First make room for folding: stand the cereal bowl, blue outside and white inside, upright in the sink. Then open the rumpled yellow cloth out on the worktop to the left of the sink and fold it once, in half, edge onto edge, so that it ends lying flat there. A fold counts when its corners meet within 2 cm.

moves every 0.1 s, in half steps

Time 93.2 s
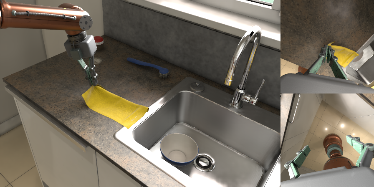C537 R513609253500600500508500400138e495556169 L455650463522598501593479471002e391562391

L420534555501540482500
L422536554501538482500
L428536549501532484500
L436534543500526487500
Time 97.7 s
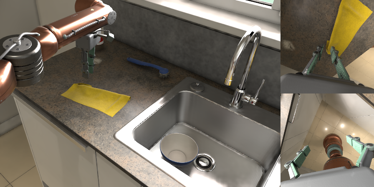C537 R513609253500600500509500400138e495556169 L450648477490599503466500406030e427586390

hold
hold
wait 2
L498516505501496493492e461500511
L497532508503494488500e422496523
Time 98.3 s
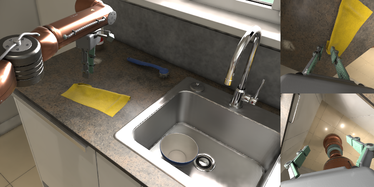C537 R513609253500600500508500400138e495556169 L451648477491599503466500406030e426586391

Re502504499 L493544508503490483500e405496524
L493548503501490484500
L496544502500492487500
L497540499501496493500
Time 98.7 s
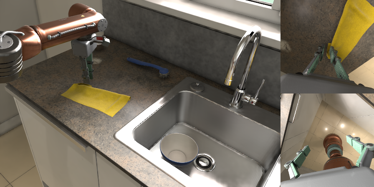C537 R513609253500600500508500400138e496557169 L450657479500600504472504404022e413586394

L500536500
L500532500
L500522500
hold
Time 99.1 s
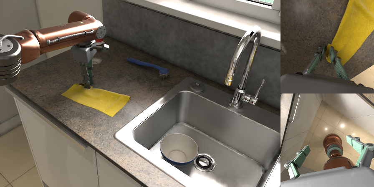C537 R513609253500600500509500400138e496557169 L450663479501600505472505404022e411588394

L499504498500500500478
hold
L500504500
hold
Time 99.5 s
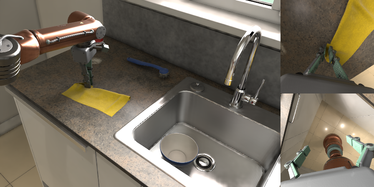C537 R513609253500600500509500400138e496557169 L449663479501600504472505404013e411588394

hold
hold
hold
hold
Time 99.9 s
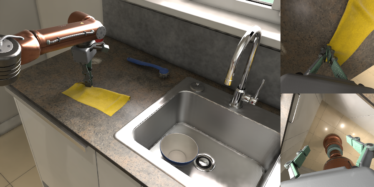C537 R513609253500600500508500400138e496557169 L450663479501600505472505404002e411589394

hold
hold
L500490504502494499500
L502474508505484497500
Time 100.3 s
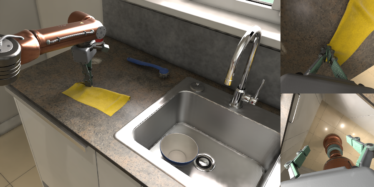C537 R513609253500600500508500400138e496557169 L450663479501600505474505403002e411588394

L503454516509472496500
L502438519511464495500
L504430518513460494500
L505428515512458492500
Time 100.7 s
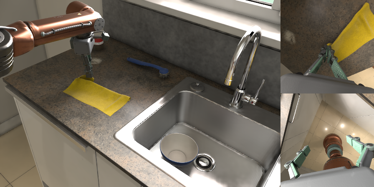C537 R513609253500600500508500400138e496557169 L451652482502599513496513401002e408583395

L503430512512458492500
L503430507511458490500
L504430505513460490500
L504432505512460488500
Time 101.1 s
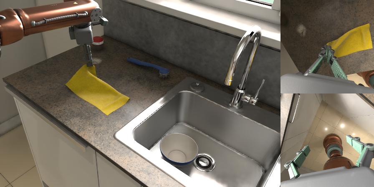C537 R513609253500600500508500400138e496557169 L451640484504598521523520405002e402575394

L501442506511460486500
L498460510508458485500
L493494519505460482500
L492526526501460478500
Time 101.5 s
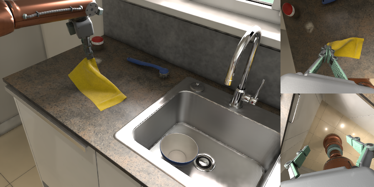C537 R513609253500600500508500400138e496557169 L451634486507596527548520415002e398569393

L488550532498462477500
L487562535497462475500
L487566533498464477500
L485568529497466479500
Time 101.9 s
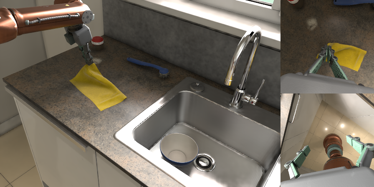C537 R513609253500600500508500400138e496557169 L449645492515595527569510428002e399574394

L485568525500472485500
L488568521499478489500
L489564518500482491500
L491556513501486493500
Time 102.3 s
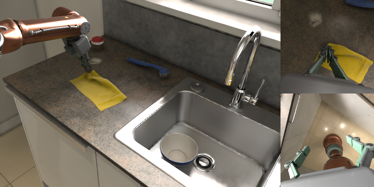C537 R513609253500600500508500400138e496557169 L447658496518594529578504438002e401581395

L493536508e508514503
L495514504502496499500
hold
hold
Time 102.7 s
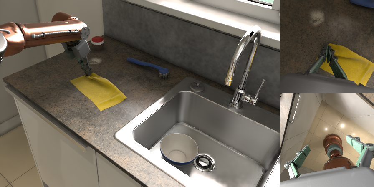C537 R513609253500600500508500400138e496557169 L446661497519594530580503440002e402583395

hold
L507494506504504498500
L516488515509508496500
L527488525515514495500
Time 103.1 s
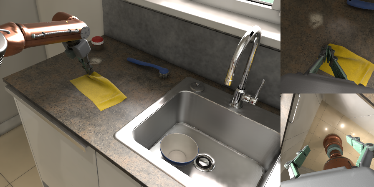C537 R513609253500600500508500400138e496557169 L447660498520593531579504439002e402583395

L532492531519516493500
L532502531517516494500
L528510527515512495500
L517510517510508498500
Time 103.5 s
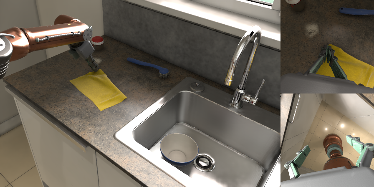C537 R513609253500600500508500400138e496557169 L453660504526589538573508432002e405587395

L508504507
hold
L500498500
hold
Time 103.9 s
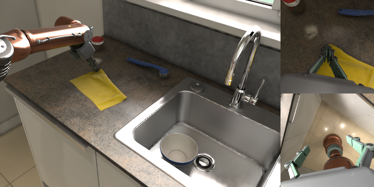C537 R513609253500600500508500400138e496557169 L454661505527588540572509431002e405588395

hold
hold
L499498498500500500516
hold
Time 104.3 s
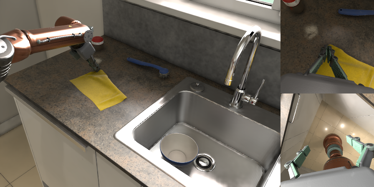C537 R513609253500600500508500400138e496557169 L454661505527588540572509431005e405588395

hold
hold
hold
hold
L495496504
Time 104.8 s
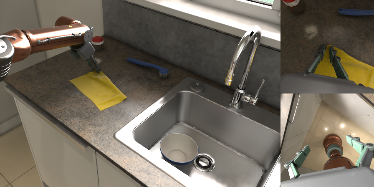C537 R513609253500600500508500400138e496557169 L454661505527588540572509431018e405588395

L483488517
L474476521500500500540
L473450508498500501540
L482432484495502504540
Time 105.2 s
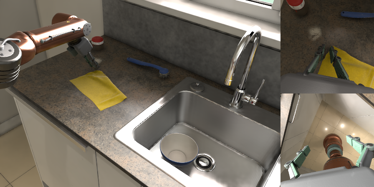C537 R513609253500600500508500400138e496557169 L451658507528588539572509431025e410590395

L492442449489504510540
L500474419484506512540
L507500395478508515540
L507510382474508516540
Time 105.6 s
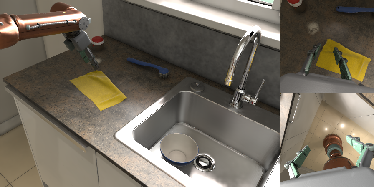C537 R513609253500600500508500400138e496557169 L450651496523592531569508428059e398576394

L508510370471510518540
L508508366471510518532
L507506378473510517500
L506506400477508513500
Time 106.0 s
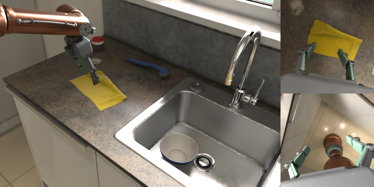C537 R513609253500600500508500400138e496557169 L451652473513598515564503423095e393565392

L506504431482506508500
L503502463
hold
L500500496498500501500
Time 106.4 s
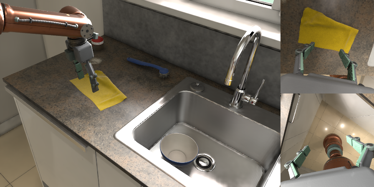C537 R513609253500600500509500400138e496557169 L451653464509599508562500422100e392563391

hold
hold
hold
L506514504
L511532506
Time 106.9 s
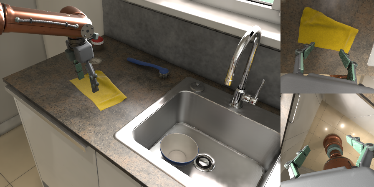C537 R513609253500600500508500400138e496557169 L452653465509599507562500422100e393564391

L515546504
L513550505
L508546503
L502538499
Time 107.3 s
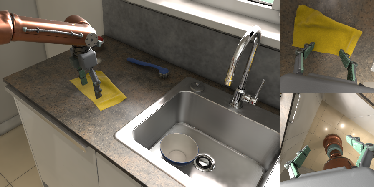C537 R513609253500600500508500400138e496557169 L454662466509599507562500422100e395570393

L491524486
L478512473
L469502462
L465502457
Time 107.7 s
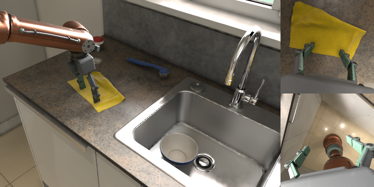C537 R513609253500600500508500400138e496557169 L451665462509599508562500422101e393566392

L466502456
L465502454
L465502454
L465502454e478458481
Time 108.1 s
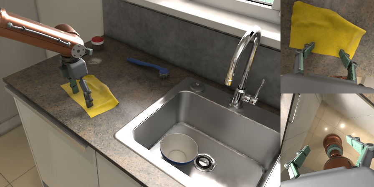C537 R513609253500600500508500400138e496557169 L446665455510599508562500422101e389556388

L467502458
L472500463
L479484474
L492466484498500501490
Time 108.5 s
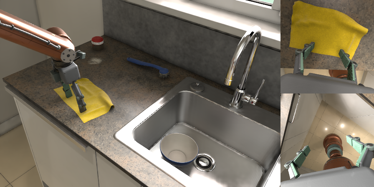C537 R513609253500600500508500400138e496557169 L440664448509599507562500422100e386550385

L514440487499500503490
L537430480497500504460
L563436469494500507460
L583452459493500508460
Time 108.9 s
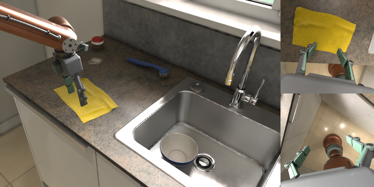C537 R513609253500600500508500400138e496557169 L446653444507600506562500422080e385547383

L591464453492500511460
L589468454492500511463
L574472461493500508500
L557478471495500504500
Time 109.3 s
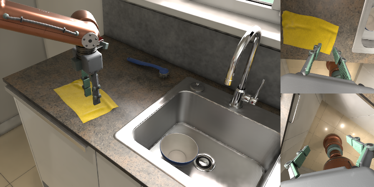C537 R513609253500600500508500400138e496557169 L461647436501600501562500422044e389555388

L532488483
hold
hold
hold
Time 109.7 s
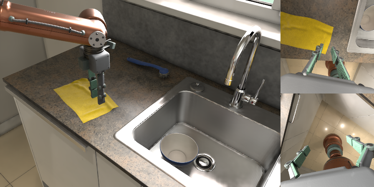C537 R513609253500600500509500400138e496557169 L465646434500600500562500422034e391557389

L500504500505500496500
L502514499508500489500
L502524499516500482500
L499532498521500475500
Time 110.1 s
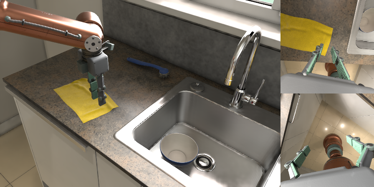C537 R513609253500600500508500400138e496557169 L466648434506600505562500422034e389554387

L499534498523500469500
L499536498525500468500
L500540500522500472500
L501544497518500476500
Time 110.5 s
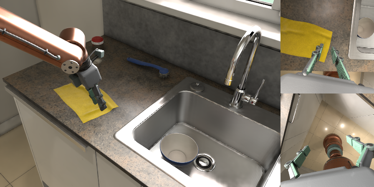C537 R513609253500600500508500400138e496557169 L466655435523595520563501422034e386544382

L500546496510502484500
L500544496505502491500
L501530497
L501516497501500497500
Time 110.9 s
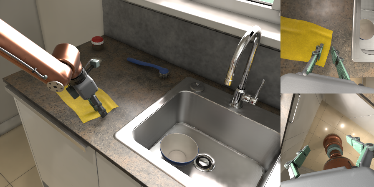C537 R513609253500600500508500400138e496557169 L466663434530592524562500422034e387544382

L499504498
hold
hold
hold
L499504498498500501466
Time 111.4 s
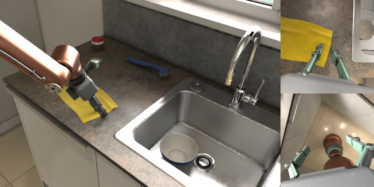C537 R513609253500600500509500400138e496557169 L466663434531592525562500422034e387544382

hold
hold
L500504500
hold
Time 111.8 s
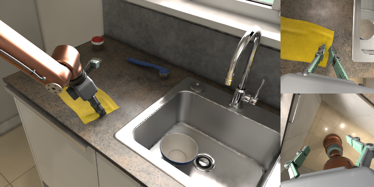C537 R513609253500600500508500400138e496557169 L466663434530592524562500422014e387544382

hold
hold
hold
hold
